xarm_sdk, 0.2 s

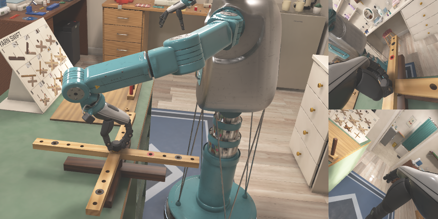R 349 -419 1016, 0 0 -100, 100 0 0, 96, tips 15 -12 123, 21 106 124, 4 106 125. L 326 571 899, 1 -1 -100, 73 68 0, 22, tips 18 -28 124, 24 -65 125, 6 -66 125. Base. Camera 75 1348 1436, 14 -88 -46, -98 -19 8
right.set_servo_cartesian([348.8, -418.7, 1015.8, -179.8, 0.1, 90.2])
right.set_gripper_position(850)
right.move_thumb(15.1, -12.0, 123.1)
right.move_index(21.2, 105.7, 124.2)
right.move_middle(4.1, 106.3, 125.3)
left.set_servo_cartesian([326.0, 570.8, 899.5, 180.0, 0.6, 133.0])
left.set_gripper_position(192)
left.move_thumb(17.9, -28.4, 124.2)
left.move_index(24.1, -64.5, 124.7)
left.move_middle(5.9, -65.6, 124.6)
base.move(0.0, 0.0, 0.0)

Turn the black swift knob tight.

right.set_servo_cartesian([348.6, -418.8, 1016.1, -179.8, 0.0, 90.1])
right.move_thumb(15.0, -12.0, 123.1)
right.move_index(21.2, 105.6, 124.3)
left.set_servo_cartesian([325.9, 570.4, 897.4, 179.9, -0.1, 122.1])
left.set_gripper_position(60)
left.move_thumb(19.5, -65.6, 107.1)
left.move_index(21.2, -46.2, 117.9)
left.move_middle(5.4, -49.2, 118.0)
base.move(0.0, -0.2, 0.0)
